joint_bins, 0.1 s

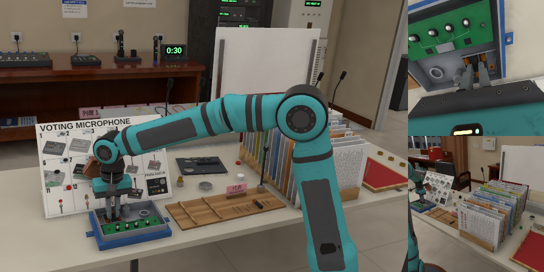R joints -69 13 102 0 65 50, 313 651 36, 0 0 -100, -33 95 0, 13. Base. Camera -783 507 737, 92 -10 -37, -9 -99 7

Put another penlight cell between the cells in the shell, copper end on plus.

128 128 128 128 128 128 65 128 128 128
